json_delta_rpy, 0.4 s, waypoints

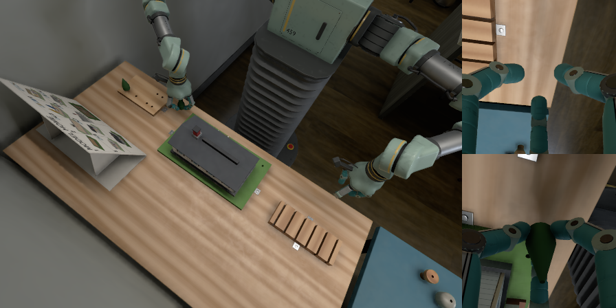R 446 -279 61, 0 -1 -100, -96 28 0, 22, tips 0 -18 145, 18 11 145, -16 10 146. L 443 387 179, 0 0 -100, -80 -61 0, 35, tips 0 26 146, 22 -13 146, -22 -13 146. Base. Camera 880 150 859, -42 -16 -89, -56 82 11

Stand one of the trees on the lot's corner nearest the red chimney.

{"right": {"position": {"x": -0.1, "y": 65.3, "z": -4.6}, "rotation": {"roll": 0.2, "pitch": 0.1, "yaw": 3.2}, "grip": 0.15, "thumb": {"thumb_x": 0.0, "thumb_y": 28.8, "thumb_z": -18.8}, "index": {"index_x": -36.8, "index_y": -21.4, "index_z": -30.0}, "middle": {"middle_x": 36.7, "middle_y": -21.4, "middle_z": -31.7}}, "left": {"position": {"x": 0.0, "y": 0.5, "z": 0.0}, "grip": 0.25, "thumb": {"thumb_x": 0.0, "thumb_y": 0.3, "thumb_z": 0.1}, "index": {"index_x": -0.2, "index_y": 0.0, "index_z": -0.3}, "middle": {"middle_x": 0.3, "middle_y": 0.1, "middle_z": -0.5}}}
